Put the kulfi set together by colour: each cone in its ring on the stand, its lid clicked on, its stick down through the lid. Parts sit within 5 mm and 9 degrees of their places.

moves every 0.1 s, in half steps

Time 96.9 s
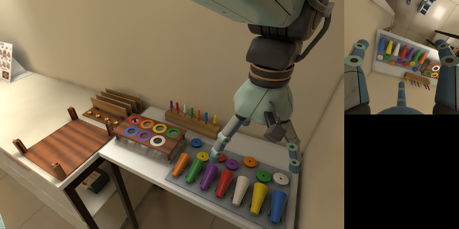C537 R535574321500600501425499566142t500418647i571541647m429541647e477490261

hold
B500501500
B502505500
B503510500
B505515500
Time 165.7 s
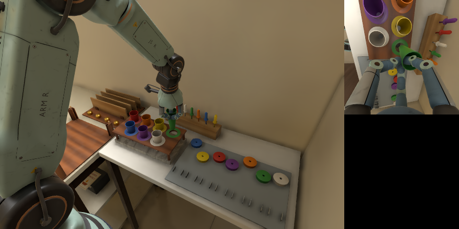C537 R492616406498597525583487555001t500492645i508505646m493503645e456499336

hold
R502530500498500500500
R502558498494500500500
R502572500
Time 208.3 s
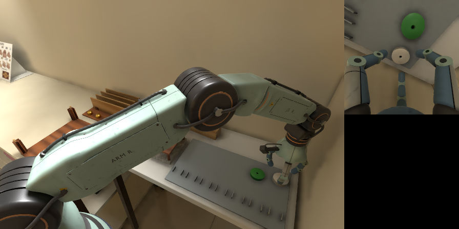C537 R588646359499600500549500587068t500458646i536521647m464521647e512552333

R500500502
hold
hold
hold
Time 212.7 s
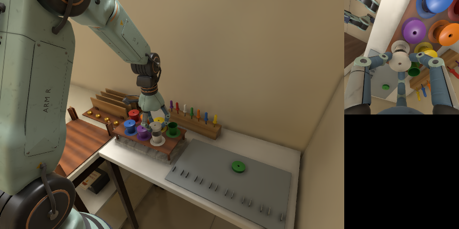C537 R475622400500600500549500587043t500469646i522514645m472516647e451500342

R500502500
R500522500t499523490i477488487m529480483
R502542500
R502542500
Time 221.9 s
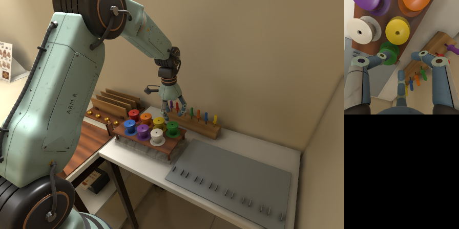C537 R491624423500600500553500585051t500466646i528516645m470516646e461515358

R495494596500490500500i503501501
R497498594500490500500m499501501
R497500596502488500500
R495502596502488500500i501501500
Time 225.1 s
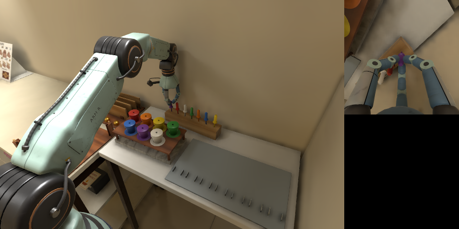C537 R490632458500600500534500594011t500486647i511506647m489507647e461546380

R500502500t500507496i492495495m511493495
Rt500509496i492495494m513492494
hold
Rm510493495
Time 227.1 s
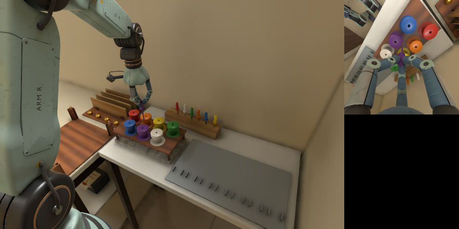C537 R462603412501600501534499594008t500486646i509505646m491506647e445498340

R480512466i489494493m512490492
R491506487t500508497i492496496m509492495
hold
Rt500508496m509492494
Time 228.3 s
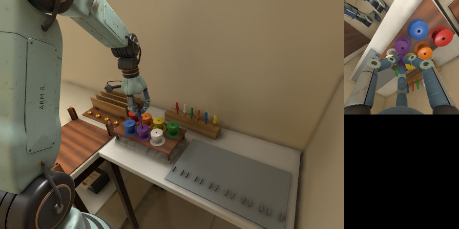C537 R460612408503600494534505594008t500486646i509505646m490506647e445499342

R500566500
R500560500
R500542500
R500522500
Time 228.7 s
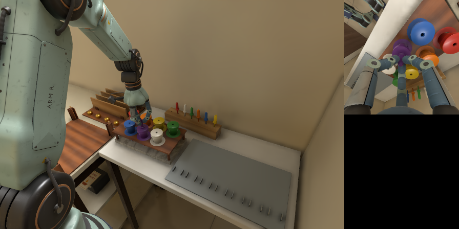C537 R460623408503600493534505594008t500486646i509505646m490506647e446503349

hold
R500502500
Rt500510496i490495495m511490493
Rt500509496
Rt500504498i496498498m505496497
Rt500499500i501500500m500501500
Rt500497500i503502500m498502500
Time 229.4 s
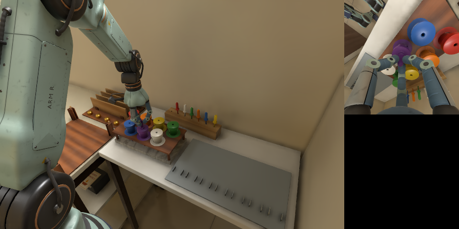C537 R460623408503600494534505594010t500485647i510505646m490507647e446503349

Rt500496500i504503500m496502500
Rt500490500i511506500m489506500
Rt500492500i509505501m490505500
Rt500496500m493503500
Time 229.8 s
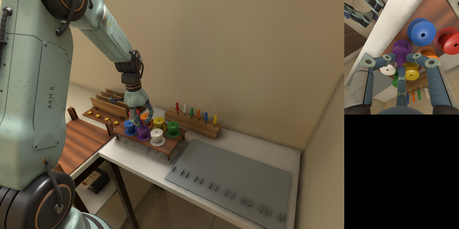C537 R460623408503600494534505594030t500476647i519510647m481512647e446503349

Rm498501500
Ri501501500
hold
R500498500
R500496500
R500484500
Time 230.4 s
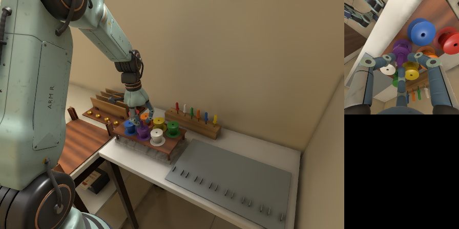C537 R460623408503600494534505594031t500476647i520512647m480512647e446503349

R500468500
R517462519
R539468547
R555484566502500502500
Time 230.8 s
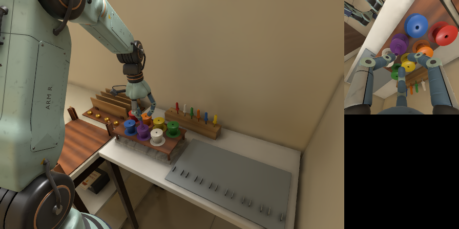C537 R464616413503600494534505594031t500476647i520512647m480512647e447503349

R563498575504500502500
R563508575504500500500
R563512573504500500500
R563516573504500500500
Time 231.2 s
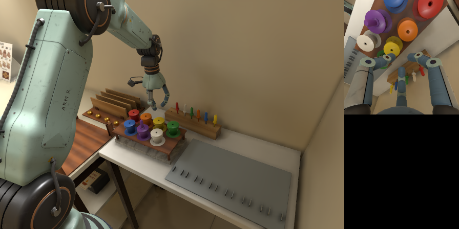C537 R476616427502600496534504594031t500476647i520512647m480512647e454513359

R563518573504500500500
R563518573506500500500
R561518573506500500500
R552516562504500500500
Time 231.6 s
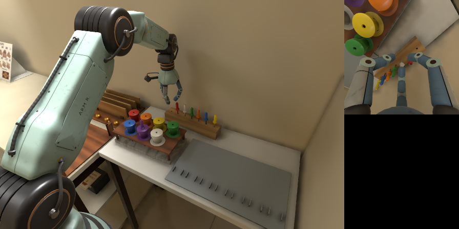C537 R492620446500600499534501594031t500476647i520512647m480512647e461529371

R540514551
R524508530
R509504511
hold
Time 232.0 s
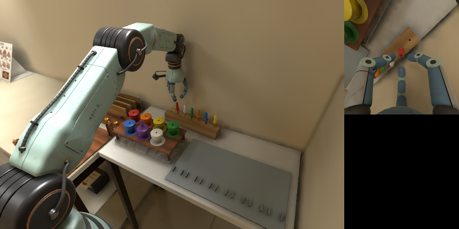C537 R497622453500600499534500594031t500476647i520512647m480512647e464539376

hold
R496524500t500505500i495497500m505497500
R494548502
R496552502t500505500m505497500
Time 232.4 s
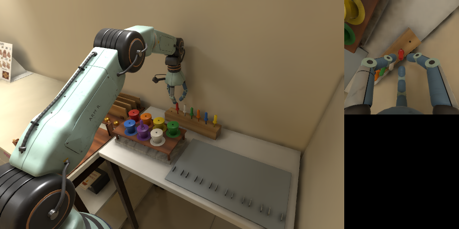C537 R497626453500600500534500594027t500479647i518511647m482511647e464541377

R498540500t500505500i495497500m505497500
R498522498t500505500i495497500m505497500
R500506500t500505500i495497500m505497500
Rt500505500i495497500
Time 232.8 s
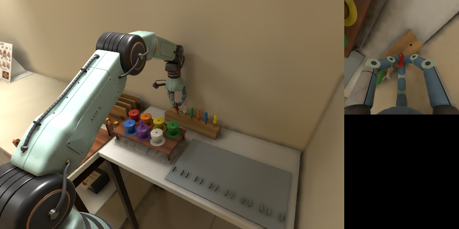C537 R497633453500600500534500594014t500485647i513507647m487508647e465543377

Rt500501500i495497500m501499499
Ri495497500
Ri494497499
R500496500t500506498i496498497m506496497
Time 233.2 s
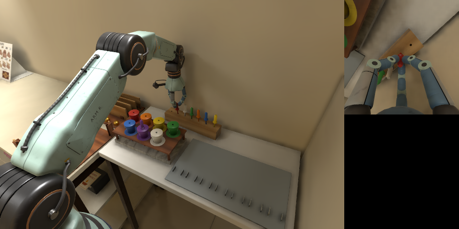C537 R497633453500600500534500594010t500485647i508504648m487508647e465543377

R500472500t500510495i492496494m512493494
R498444500t500511495i492495494m513493493
R486428497t500509496
R469426492500498500500m512492494
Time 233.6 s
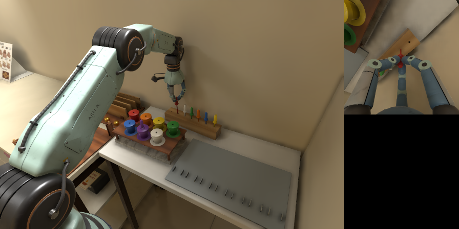C537 R496625453501600500534500594007t500488647i507504646m488508647e463538375

R445434484500494502500i491495495m511491494
R424446476500490502500
R412456474500490500500
R408464471498490500500t500510495i489495493m513490492
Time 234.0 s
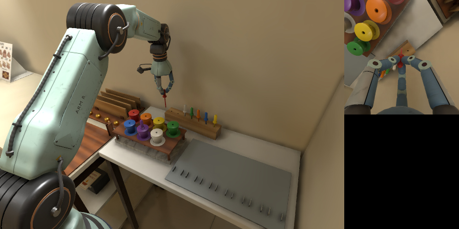C537 R480610448500600501528499596007t500487647i507504646m489508647e455523369

R406470473498490500500i490496494m511491493
R406474473500490500500i489495494m513490493
R406480471500490502500t500511494i488494493m514489491
R408488471498490502500t500510495i490495494m513490492
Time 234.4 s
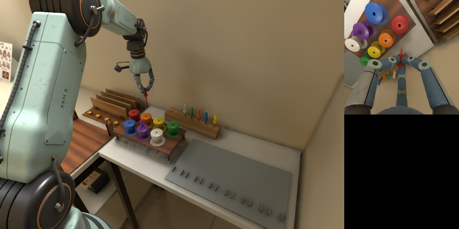C537 R459604442501600501520499598007t500488647i507504646m488508647e446512361

R422498476t500509496i491496495m511490493
R439504482500496502500i492496495m510491494
R469502492
R490500497
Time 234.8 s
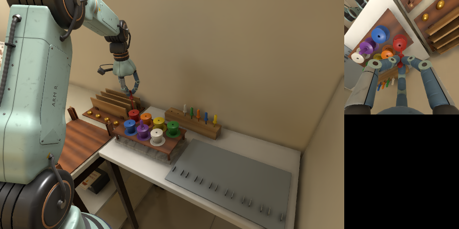C537 R446604438500600500517500599007t500487647i507504646m488508647e441509358

hold
hold
R498508498494500498500
R496516496492500495500m511490494
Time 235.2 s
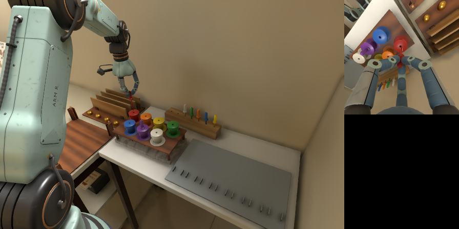C537 R446605437501600499517501599007t500487647i507504646m488508647e440509359

R496524498494500496500
R498536498
R498558498
R500574498
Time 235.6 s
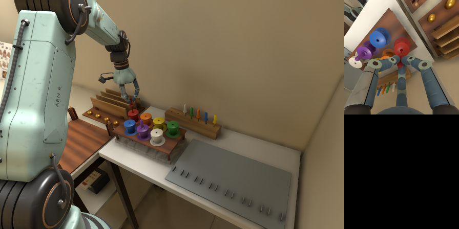C537 R445616437503600496517504599007t500487647i507504646m488507648e440512362

R500564500
R500542500m512489492
R500518500
R500506500
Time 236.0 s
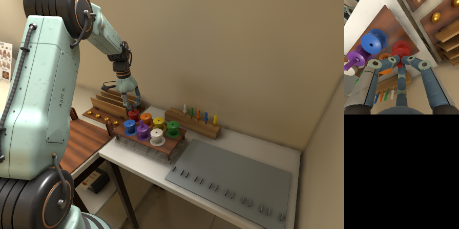C537 R445623437503600496517504599007t500487647i507504646m488507647e440516366

Rt499511495i490496495m512489492
Rt499512494i489495494m514488491
R500500500t499512494i488495494m514487490
Rt499512494
Rt499512494
hold
Rt499511495i490496495m512489492
R500502500t500504498i496498498m505495497
Rt500499500i501500500m499500500
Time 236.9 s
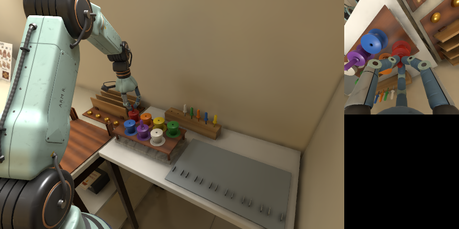C537 R445623437503600496517503599008t500487647i507504647m488507648e440516366

Rt500497500i502501500m498501500
Rt500496500i504503500m496502500
Rt500489499i514508500m491505499
Ri512507500
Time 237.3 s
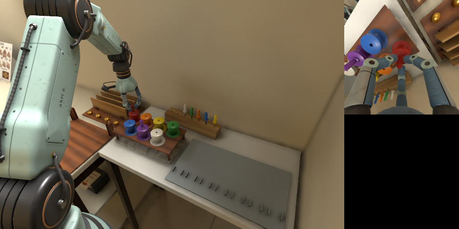C537 R445623437503600496517504599023t500479647i514508646m482510647e440516366

Rt500495499m495503499
Rm499501500
Rt500501500
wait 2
R500496500
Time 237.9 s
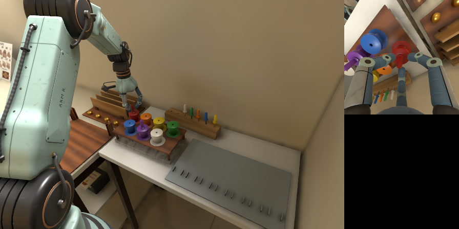C537 R445623437503600496517504599032t500476646i520512646m479512647e440516366

R500482500
R504464500
R532462504
R569470511
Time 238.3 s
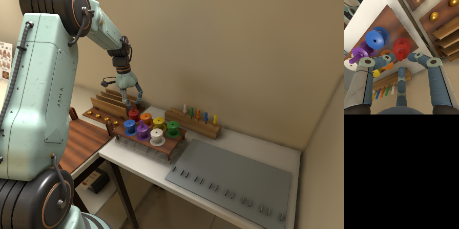C537 R448617437503600496517503599031t500476646i521512646m479512647e441514364

R593486517
R599500517502500500500
R599508517504500502500
R599512517
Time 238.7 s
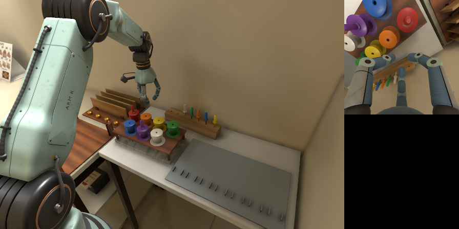C537 R469616441501600497517502599031t500476646i521512646m479512647e450518366

R599514517502500500500
R599516517502500500500
R599518515502500500500
R597518515504500500500
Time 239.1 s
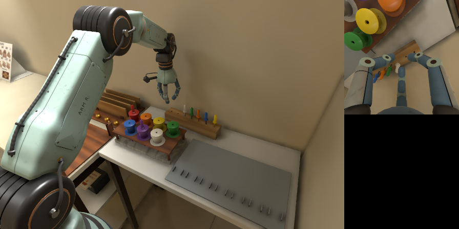C537 R488619444500600498517502599031t500476646i521512646m479512647e461528370

R581516514
R563512511
R538508507
hold
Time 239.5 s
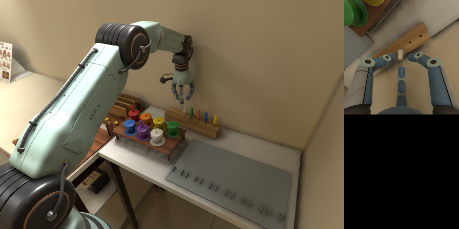C537 R505622447500600500516500599031t500476646i521512646m479512647e468537373

hold
hold
R504522500t500503500i497499500m503498500
R508546501t500504500i496498500m505497500
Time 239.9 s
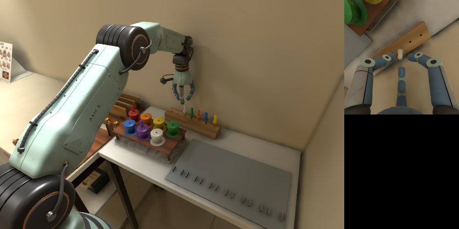C537 R505624447500600500516500599031t500477646i520511646m480512647e468538373

R506550500t500504500i496498500
R502540500t500504500i496498500m505497500
R500520500t500504500i496498500m505497499
Rt500504500i496498500m505497500
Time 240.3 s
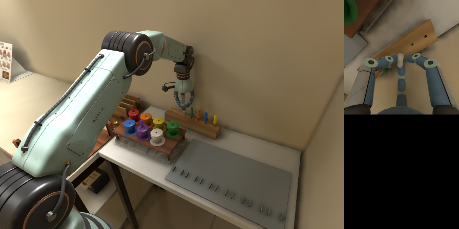C537 R506632447500600500517500599019t500482646i515509647m486508647e469542375

Rt500504500i496497500m505497500
Rt500504500i496497500m504497500
Rt500499500i496497500m500500499
Ri495498500
